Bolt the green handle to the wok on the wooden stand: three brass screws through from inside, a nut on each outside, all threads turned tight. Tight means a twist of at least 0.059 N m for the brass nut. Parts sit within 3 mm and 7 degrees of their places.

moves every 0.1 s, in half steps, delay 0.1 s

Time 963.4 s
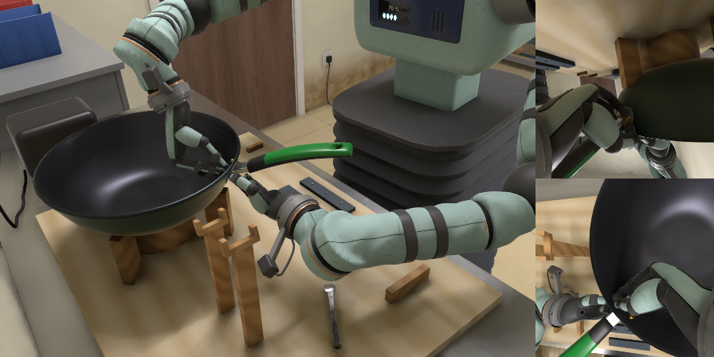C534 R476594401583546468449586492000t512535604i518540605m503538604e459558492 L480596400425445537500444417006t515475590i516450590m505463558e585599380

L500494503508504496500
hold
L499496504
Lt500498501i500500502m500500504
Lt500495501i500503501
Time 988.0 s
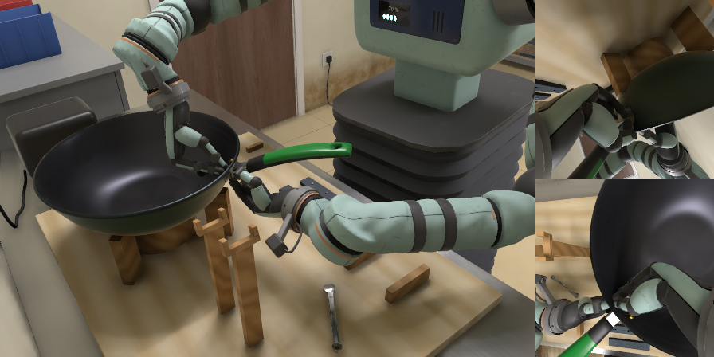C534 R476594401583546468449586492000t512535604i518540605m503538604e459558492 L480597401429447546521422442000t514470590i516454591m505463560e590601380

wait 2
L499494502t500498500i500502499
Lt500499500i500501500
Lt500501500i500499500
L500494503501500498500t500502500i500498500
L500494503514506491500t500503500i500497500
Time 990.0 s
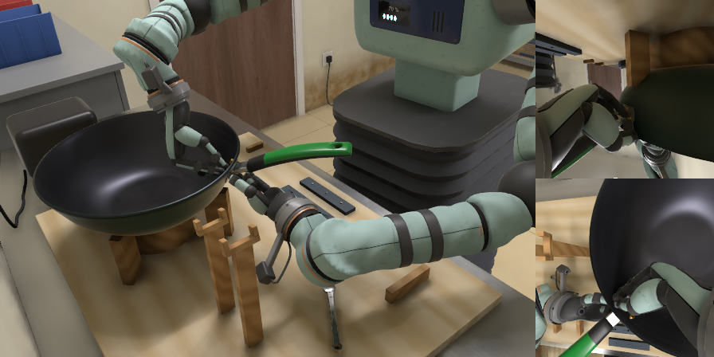C534 R476594401583546468449586492000t512535604i518540605m503538604e459558492 L480596400424446536492453412000t515470591i515452592m505464562e584599379

Li501505500
L499496504499498502500
L498494503484492511500t501495498i501503498
L498494503468486518500m500500499
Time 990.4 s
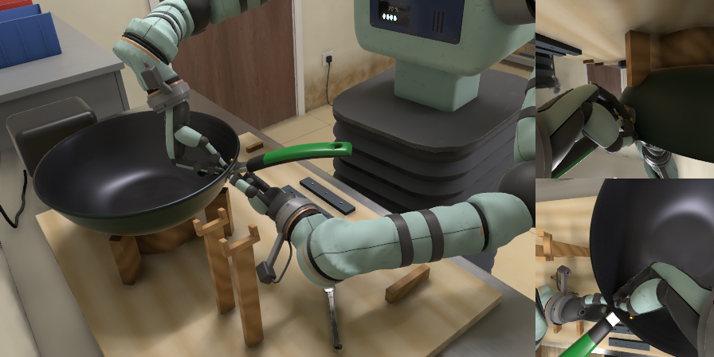C534 R476594401583546468449586492000t512535604i518540605m503538604e459558492 L480597401424445536496449414000t515472591i516455592m505464562e585599380

L497496500461484521500t500494498i500503498m500500498
L499496502459482521500
L498496503457482523500m500500498
L498496503461486521500
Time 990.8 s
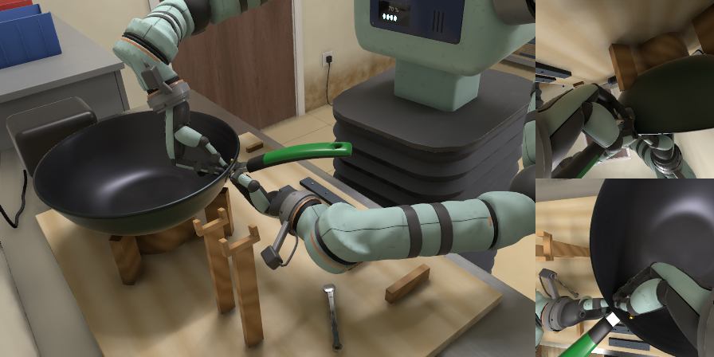C534 R476594401583546468449586492000t512535604i518540605m503538604e459558492 L480597401427446542513429431000t515471590i516454592m505463561e588600379

L499496502476490515500
L499496502491496506500
hold
hold
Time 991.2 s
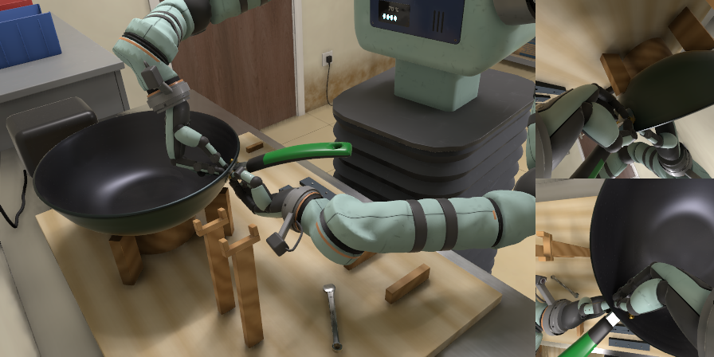C534 R476594401583546468449586492000t512535604i518540605m503538604e459558492 L480597401429446546522421442000t514471590i516454592m505463560e590601379

L499494502t501496499
Lt500499499i500501499
Lt500501500i500499500
L499494502501500498500
L500494500516506492500t500503500i500498500
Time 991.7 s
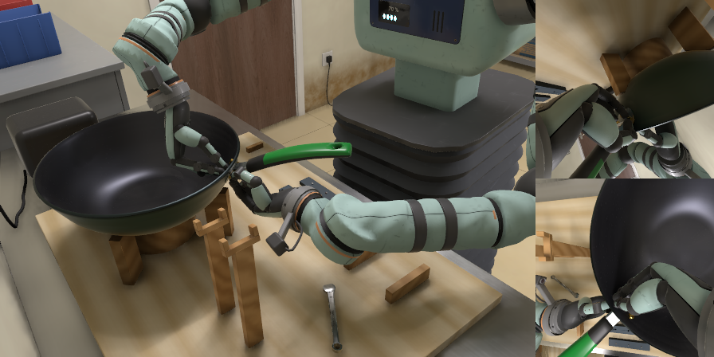C534 R476594401583546468449586492000t512535604i518540605m503538604e459558492 L480597401429446546522421442000t514471590i516454591m505463560e590601379

L502494501531512486500t500503500i499497500
L502494501537514481500t500504500i499496500
L500494503539516479500t500501500i499496501
L500494503539516479500
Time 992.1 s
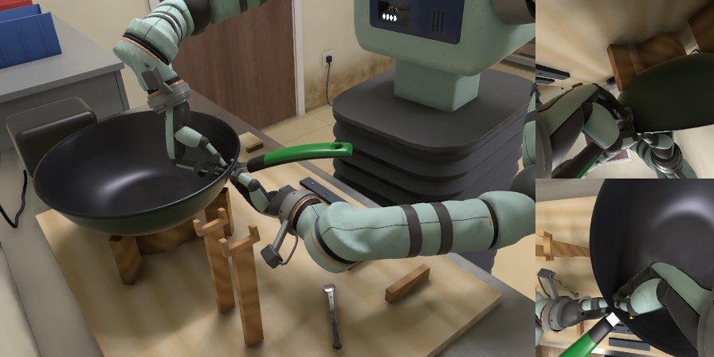C534 R476594401583546468449586492000t512535604i518540605m503538604e459558492 L479596400427445541509433426004t514474590i516452590m505463560e587600379

L502494504535516481500i499496502
L502494504521510489500
Li499496503
hold
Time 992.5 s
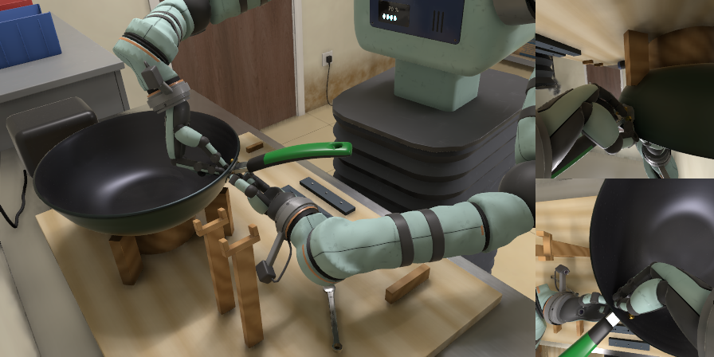C534 R476594401583546468449586492000t512535604i518540605m503538604e459558492 L480596400424446535493453412004t514474590i515451590m505463560e584598379

hold
Lt500500501m500500503
L499496504t500496501i500503501e491504511
L498498506t500495501i500504501m500500502e491506516
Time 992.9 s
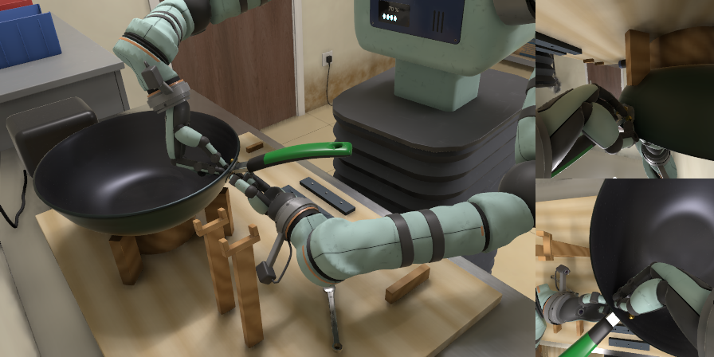C534 R476594401583546468449586492000t512535604i518540605m503538604e459558492 L480596400423446535492453412004t514474590i515450591m505464560e584598379

Le493504510
Lt500501500i500504500
Li501505500
L498494503495498504500t501496498i501503498
